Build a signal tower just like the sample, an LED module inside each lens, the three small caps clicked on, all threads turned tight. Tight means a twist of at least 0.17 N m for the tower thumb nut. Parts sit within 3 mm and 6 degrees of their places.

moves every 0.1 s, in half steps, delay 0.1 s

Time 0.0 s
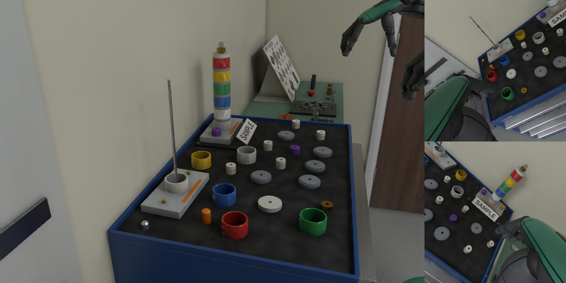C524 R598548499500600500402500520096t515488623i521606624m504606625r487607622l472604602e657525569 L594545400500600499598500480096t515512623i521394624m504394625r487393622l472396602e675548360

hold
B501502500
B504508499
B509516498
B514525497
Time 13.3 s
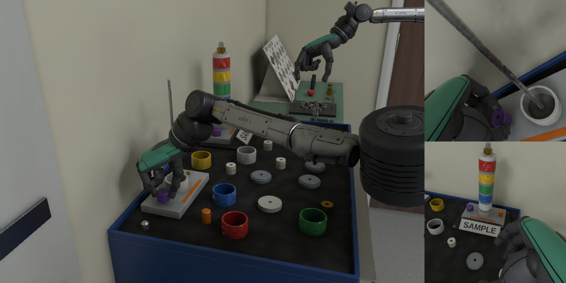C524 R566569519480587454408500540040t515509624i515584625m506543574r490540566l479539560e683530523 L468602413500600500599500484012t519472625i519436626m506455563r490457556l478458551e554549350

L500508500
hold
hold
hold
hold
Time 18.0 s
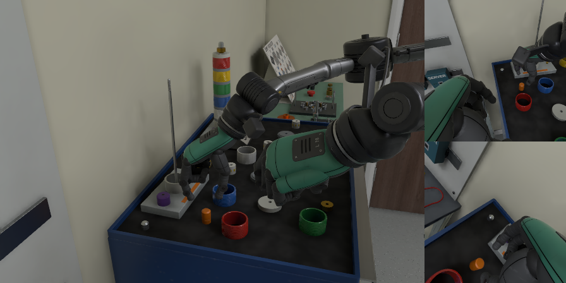C524 R490597407501600500400501497024t515520624i515574626m506543574r490540566l479539560e582545460 L525570367506587549599500488040t515491625i515415625m506457574r490460566l479461560e604533278

hold
hold
R505522503t500502501i500496500 L500498500
R506544503t500505501i500494500
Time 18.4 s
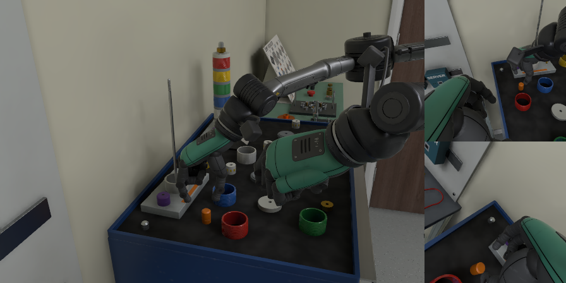C524 R490598407500600500400500497024t515520624i515574626m506543574r490540566l479539560e582546460 L525570368506587549599500488040t515491625i515415625m506457574r490460566l479461560e603533278

R505546503t500505500i500494499
R503536504t500506500i500493500
R502524502t500505500
R502516500t500505500i500495500
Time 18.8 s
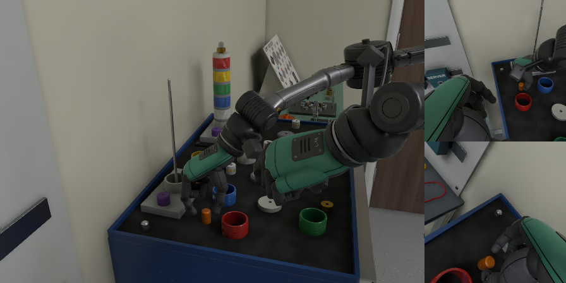C524 R491606408500600500400500497015t515525625i515567625m506543574r490540566l479539560e583549460 L525570368506587549599500488040t515491625i515415625m506457574r490460566l479461560e603533278

Rt500505500i501494500
R500502500t500505500i501494500
Rt499505500i500494500
Rt500505498i500495498
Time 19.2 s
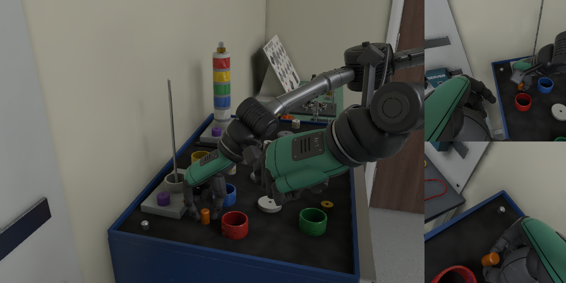C524 R491608408500600500400500497006t515531625i516561626m506543574r490540566l479539560e583550460 L525570368506587549599500488040t515491625i515415625m506457574r490460566l479461560e603533278

R500496500t501514495i502486494m500500498r500500498l500500498
R500484500t502523491i504478490m500500497r500500497
R501466504t503525490i505476489m500500497r500500497l501500497
R507452519500504500500m500500497r500500497
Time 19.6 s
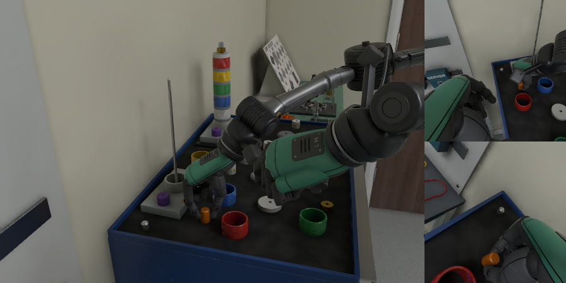C524 R491607408500600500400500497004t515532624i516559625m506544572r490540564l478539558e583549460 L525570368506587549599500488040t515491625i515415625m506457574r490460566l479461560e603533278

R512446541500508500500m500500497r500500497l501501498
R516460572500514500500m500500497r500500497l500500498
R520480598500518500500m500500497r500500497l500500498
R509490610500520498500
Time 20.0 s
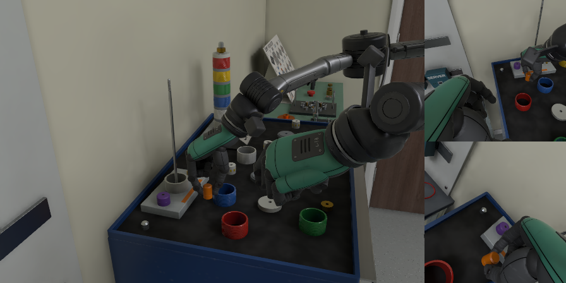C524 R493597416499600500400499503003t515533624i516559625m507544569r490540561l479540555e584544470 L525570367506587549599500488040t515491625i515415625m506457574r490460566l479461560e603533278

R493494610500520498500m500500497r500501497l500501498
R474496606500520498500
R463498600500520500500m500500497l500501498
R456502589502518500500r499501499
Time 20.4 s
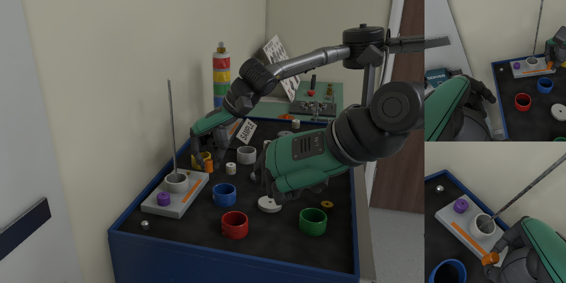C524 R492596440500600499402500518003t515533624i516559625m507544566r491541558l479541553e588543483 L525570368506587549599500488040t515491625i515415625m506457574r490460566l479461560e603533278

R455506573502516500500
R466512529500512500500m500501499r499501499l500501499
R479518491500508500500
R489512481502504502500
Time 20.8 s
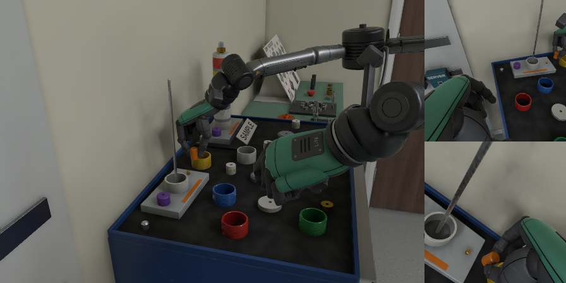C524 R483597455500600499404501529003t515533624i516559625m507544564r490542557l478541551e586543479 L525570368506587549599500488040t515491625i515415625m506457574r490460566l479461560e603533278

R497504490502502502500
hold
R502500502
hold
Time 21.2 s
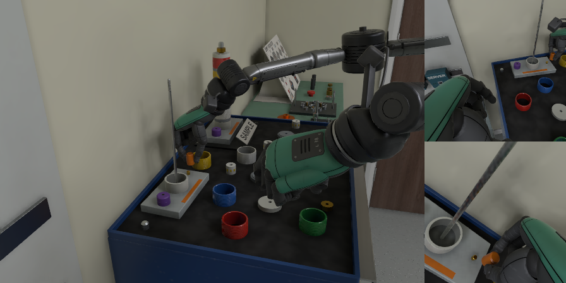C524 R482599452500600500405500531004t515533624i516559625m507545563r490542556l478542551e585544475 L525570367506587549599500488040t515491625i515415625m506457574r490460566l479461560e603533278

hold
R496500486
R493500477
R493502479
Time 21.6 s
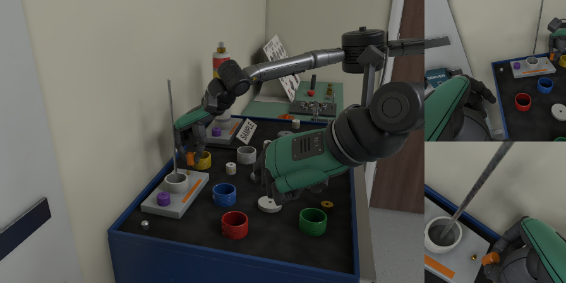C524 R481599452500600500405500531004t515533624i516559625m507545563r490542556l478542551e585544474 L525570368506587549599500488040t515491625i515415625m506457574r490460566l479461560e603533278

R496504486
R497506494
R499506496
R500506500
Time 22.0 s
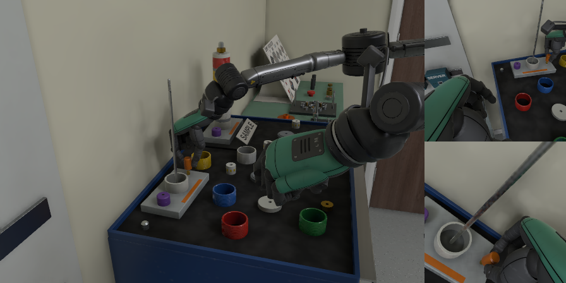C524 R480600448500600500405500531004t515533624i516559625m507545563r490542556l478542551e584544470 L525570368506587549599500488040t515491625i515415625m506457574r490460566l479461560e603533278

R500506500
R500508500
R500512500
hold
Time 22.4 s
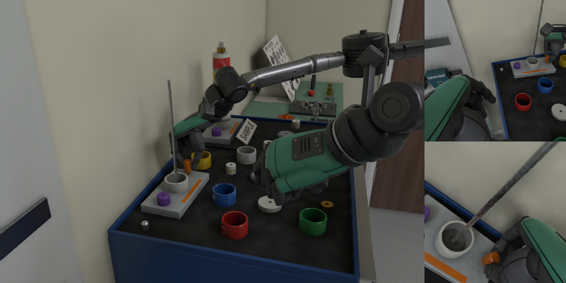C524 R480601448500600500405500531004t515533624i516559625m507545563r490542556l478542551e584545470 L525570368506587549599500488040t515491625i515415625m506457574r490460566l479461560e603533278

hold
hold
hold
R500504500
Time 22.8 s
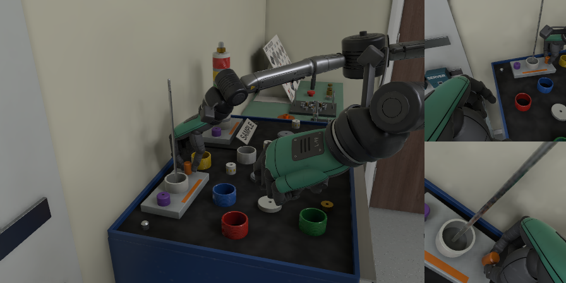C524 R480603448500600500405500531004t515533624i516559625m507545563r490542556l478542551e584545469 L525570368506587549599500488040t515491625i515415625m506457574r490460566l479461560e603533278

R500508500
R502512500
R502514500
R500518500
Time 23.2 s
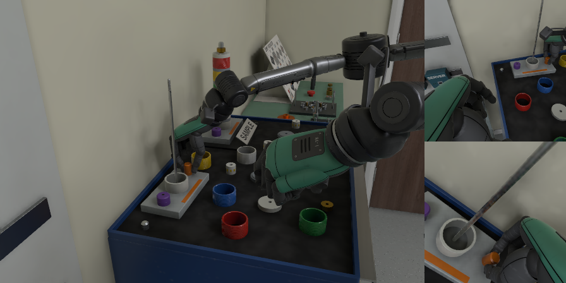C524 R480603448500600500405500531004t515533624i516559625m507545563r490542556l478542551e584546469 L525570368506587549599500488040t515491625i515415625m506457574r490460566l479461560e603533278

R500518500
R500518498
R500516500
R500506500
R500498500
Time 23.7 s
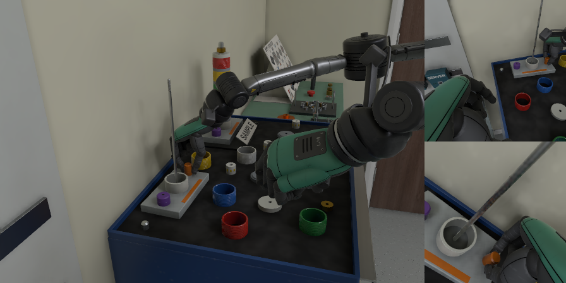C524 R480604448499600500405499531004t515533624i516559625m507545563r490542556l478542551e584546469 L525570368506587549599500488040t515491625i515415625m506457574r490460566l479461560e603533278

R500498498
hold
R502498498
hold
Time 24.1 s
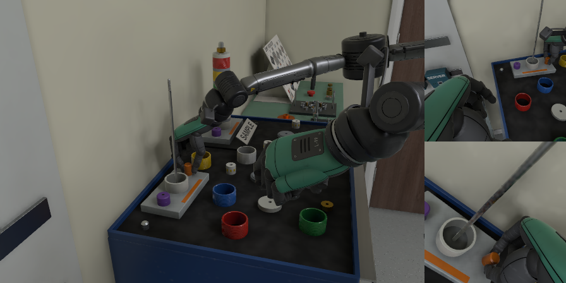C524 R480604448500600500405500531004t515533624i516558625m507545563r490542556l478542551e584546469 L525570368506587549599500488040t515491625i515416625m506457574r490460566l479461560e603533278

hold
R500498500500498500500t503518494i503482493r500501500
R500498500500496500500t501506498i501494498
R502498498498494500500t500499500i500501500r500499500
R502498498500494500500i500501500r500499500
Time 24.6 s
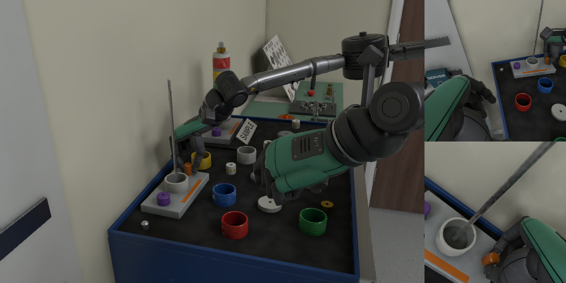C524 R480603448500600500405500530005t515532624i516559625m507545563r490542556l478542551e584546470 L525570368506587549599500488040t515491625i515415625m506457574r490460566l479461560e603533278

R500496500500494500500t500498500i500501500
R500496500500494500500t500498500i500501500
R503494506t500495500i500505500m500500502r500500501l500499501
R506490513t500490500i499512499m500501504r500499504
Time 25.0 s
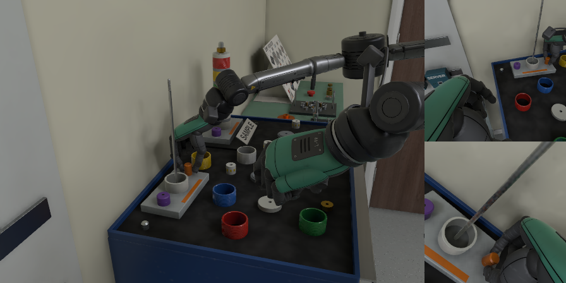C524 R480603448500600500403500525009t515529624i515562626m507545563r490541556l478542551e584546472 L525570368506587549599500488040t515491625i515415625m506457574r490460566l479461560e603533278

R512480527t500485501i499516500m500500505l501498505
R521472537498500500500t500483500i500518500m500499506r500499507l501499503
R546472538486498502500t500483500i500517500m499499505l501499505e537502594
R571480533474494504500m499499505r500500504l500499504
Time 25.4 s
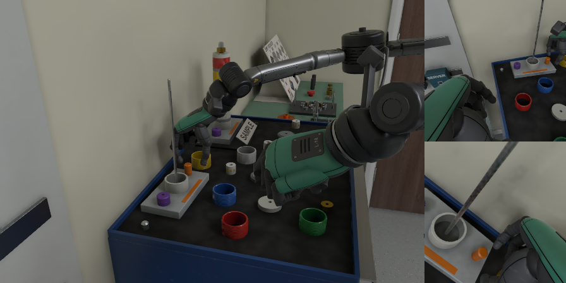C524 R483599453499600500403499525032t515515625i515579625m507545569r490540561l478540555e586544479 L525570367506587549599500488040t515491625i515415625m506457574r490460566l479461560e603533278

R586488525468494504500r500500502l500499504
R591494514466494505500
R592500506466492505500r500500501
R589504502466492505500
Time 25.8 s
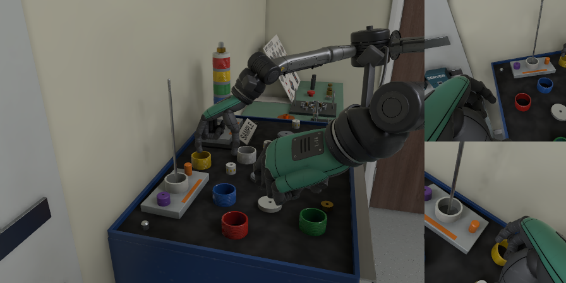C524 R500596457495598479402500521048t515504624i515590625m506544574r490540565l478539559e601548503 L525570368506587549599500488040t515491625i515415625m506457574r490460566l479461560e603533278

R583504501468492504500
R573504502470494504500
R557504502476494503500
R540504501484496500500
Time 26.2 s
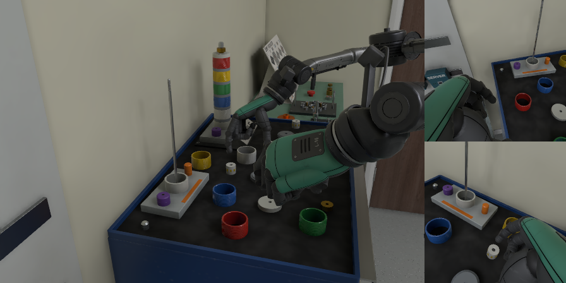C524 R517596457492590457401499516048t515503624i515590625m506544574r490540566l478539560e619551517 L525570368506587549599500488040t515491625i515415625m506457574r490460566l479461560e603533278

R520502499492498499500
hold
hold
hold
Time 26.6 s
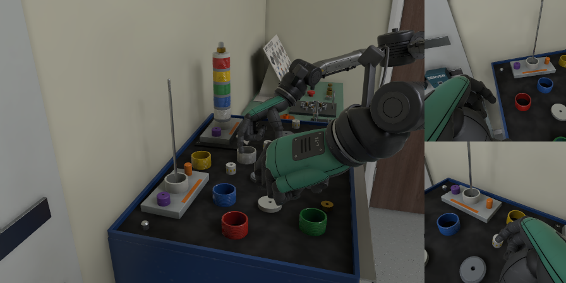C524 R523597457493587451401500515048t515503624i515590625m506544574r490540566l478539560e625552520 L525570368506587549599500488040t515491625i515415625m506457574r490460566l479461560e603533278

R503528477t500504500i500496500
R506556457t500506500i500494500
R504558459i500494500
R500544474t500505500i500494500
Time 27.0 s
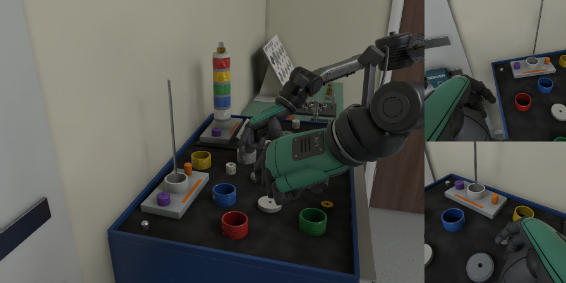C524 R523605451493587451401500514042t515508624i515585625m506544574r490540566l478539560e622556517 L525570368506587549599500488040t515491625i515415625m506457574r490460566l479461560e603533278

R500528486t500505500i500494500
R499516496i500495500
R500506502t500504500i500495500
R502506502500500500500t500504500i500495500
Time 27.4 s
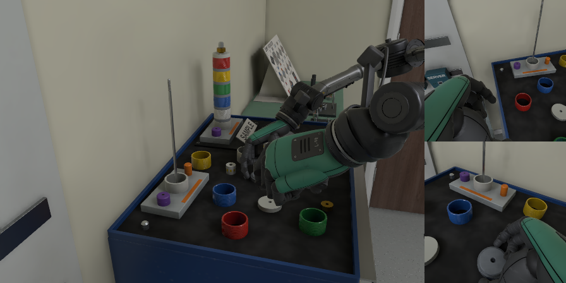C524 R523609449493587451401500514035t515512624i515579625m506544574r490540566l478539560e621558516 L525570368506587549599500488040t515491625i515415625m506457574r490460566l479461560e603533278

hold
Rt499504500i500495500
Rt499505500
R502502500i500495500
R502500500t499504500i500496500
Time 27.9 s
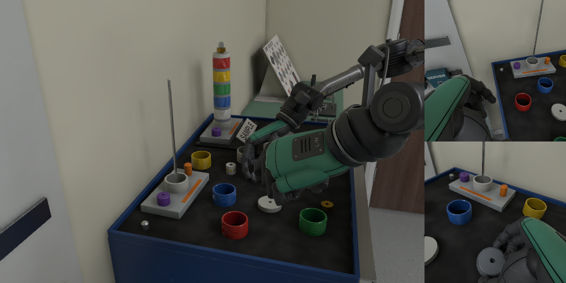C524 R523609449492587451401499514030t516515624i515576625m506544574r490540566l478539560e622558516 L525570368506587549599500488040t515491625i515415625m506457574r490460566l479461560e603533278

Rt500509499i501490499m500500498r500501498l501501498
Rt501515498i502484497m501500497r500500497
Rt501515498m501500497r500500497l501501497
Rt501517497i502483496m500500497r500500497
Rm500500497r500500497l500500498
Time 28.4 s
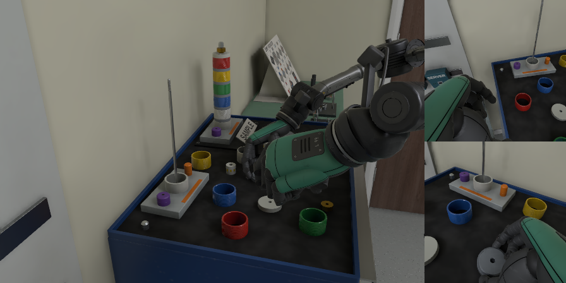C524 R523609449493587451401500514028t516516624i516575625m507544571r490540563l479540557e622558516 L525570368506587549599500488040t515491625i515415625m506457574r490460566l479461560e603533278

Ri501484497m500500497r500500497l500500498
R500496500m500500497r500500497l500500498
R500484500
R498466500m500500497r500501497l500501498
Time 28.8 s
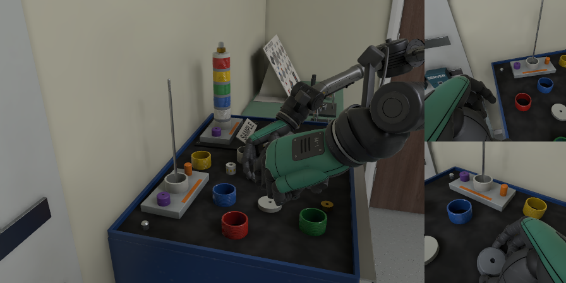C524 R523609449493587451401500514028t516516624i515575625m506544567r490540560l479540554e622558516 L525570368506587549599500488040t515491625i515415625m506457574r490460566l479461560e603533278

R488444502
R478428501500502500500
R462416499500504500500i502483497m500501498r500501499l500501498
R449410499500506500500
